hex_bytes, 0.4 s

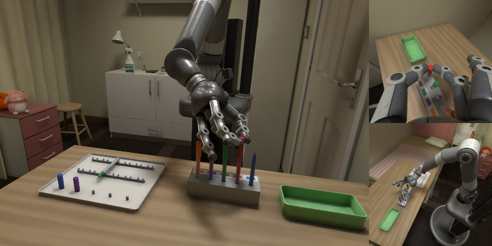R 145 230 578, 56 59 -58, -69 -6 -72, 8, tips 0 -17 175, 30 95 176, 0 14 177, -30 95 177. Camera 406, 1 32 95, 100 -2 0

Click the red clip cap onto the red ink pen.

72F7F3896800800800FFF800800800800800800800800800800800800
